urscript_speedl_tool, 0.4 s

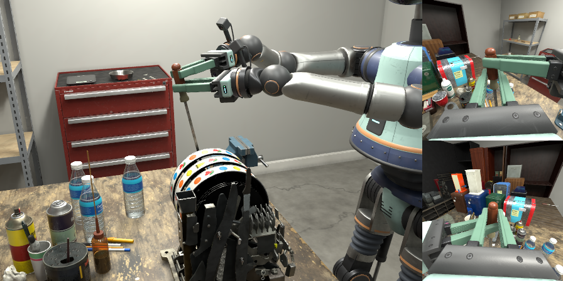R -78 210 1005, -77 14 -63, -62 12 78, 22. L -76 240 1003, -91 12 39, 38 -11 92, 22. Camera 1540, -1 35 94, 100 2 0

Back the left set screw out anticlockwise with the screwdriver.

speedl(in_tool([0.000, 0.002, -0.002, 0.16, 0.00, 0.00]), a=5) # right
rq_move(255) # right
speedl(in_tool([-0.006, 0.005, 0.003, 0.16, -0.02, 0.01]), a=5) # left
rq_move(255) # left
